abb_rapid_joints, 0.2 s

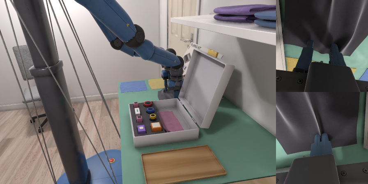R joints -29 37 27 0 -64 -58, 531 31 13, 0 0 -100, 100 -6 0, 2. L joints -5 19 60 0 -79 -85, 532 175 24, 0 0 -100, -100 0 0, 36. Torso joints 795. Base. Camera 228 -870 517, 8 90 -43, 99 -12 -6
T_ROB_R: MoveAbsJ [-28.8,36.7,27.1,-0.3,-63.9,-57.7], vmax, fine, tool0;
T_ROB_R: g_MoveTo 2.1;
T_ROB_L: MoveAbsJ [-5.2,18.8,59.6,-0.2,-78.7,-84.9], vmax, fine, tool0;
T_ROB_L: g_MoveTo 35.6;
Set_torso [794.8];
Set_base [0.0,0.0,0.0];

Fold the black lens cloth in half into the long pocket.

T_ROB_R: MoveAbsJ [-28.7,37.1,25.9,-0.3,-63.0,-57.8], vmax, fine, tool0;
T_ROB_R: g_MoveTo 0.5;
T_ROB_L: MoveAbsJ [-5.2,18.4,61.2,-0.2,-79.9,-85.0], vmax, fine, tool0;
T_ROB_L: g_MoveTo 56.4;
